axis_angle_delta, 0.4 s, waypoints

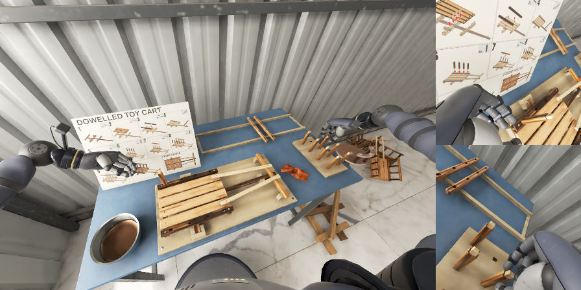R 572 -589 95, 0 0 -100, 98 21 0, 9, tips 15 30 124, 15 64 125, 7 43 74, -10 40 66, -22 39 60. L 442 262 153, -49 -77 -41, -84 29 47, 20, tips 15 -29 124, 21 -64 126, 4 -64 125, -12 -65 122, -28 -67 110. Base. Camera 130 -9 579, 68 -8 -73, -11 -99 0

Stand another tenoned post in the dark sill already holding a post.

right position: 0.0 0.0 0.0; gripper: 0.0; thumb: 0.0 0.6 0.0; index: 0.1 -0.7 0.0; middle: 0.0 0.0 0.0; ring: 0.0 0.0 0.0; little: 0.0 0.0 0.0
left position: 0.0 0.0 0.0; gripper: 2.0; thumb: 0.0 0.1 0.1; index: 0.0 0.0 0.0; middle: 0.0 0.0 0.0; little: 0.0 0.0 0.0
base: 0.0 0.0 0.0
